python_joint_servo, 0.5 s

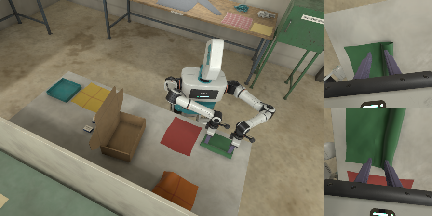R joints 120 4 -111 89 -59 75 11, 414 34 48, 0 0 -100, 90 -43 0, 40. L joints 95 38 -83 93 -85 100 120, 487 186 47, 0 0 -100, 90 -44 0, 40. Torso joints 223. Base. Camera 1248 -383 1327, -65 5 -75, 0 100 7
right.servo_j([2.091, 0.068, -1.931, 1.552, -1.023, 1.302, 0.189])
right.gripper.move(0.040)
left.servo_j([1.660, 0.669, -1.449, 1.630, -1.489, 1.746, 2.091])
left.gripper.move(0.040)
torso.move(0.223)
base.move(0.000, 0.000, 0.000)

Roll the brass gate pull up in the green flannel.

right.servo_j([2.126, 0.046, -1.899, 1.612, -1.004, 1.295, 0.267])
left.servo_j([1.673, 0.752, -1.429, 1.753, -1.457, 1.767, 2.136])
